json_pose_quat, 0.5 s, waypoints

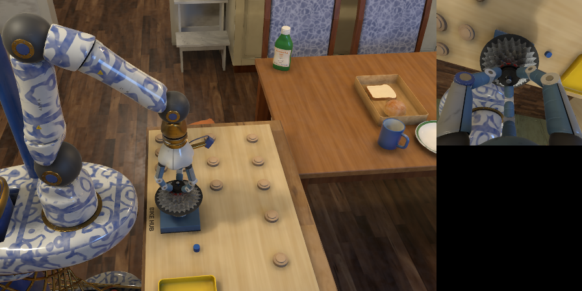R 350 -12 149, 0 0 -100, -20 -98 0, 29, tips 0 -23 145, 19 11 146, -19 11 146. Base. Camera 353 -826 995, 9 75 -66, 99 -11 1
{"arm": {"position": [0.350, -0.012, 0.149], "rotation": [0.001, -0.995, 0.102, 0.001], "gripper": 0.029, "thumb": [0.000, -0.023, 0.145], "index": [0.019, 0.011, 0.146], "middle": [-0.019, 0.011, 0.146]}, "base": [0.000, 0.000, 0.000]}

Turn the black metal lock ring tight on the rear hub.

{"arm": {"position": [0.351, -0.012, 0.149], "rotation": [0.001, -0.971, 0.239, 0.002], "gripper": 0.014, "thumb": [0.000, -0.006, 0.137], "index": [-0.005, -0.002, 0.132], "middle": [0.006, -0.004, 0.131]}}
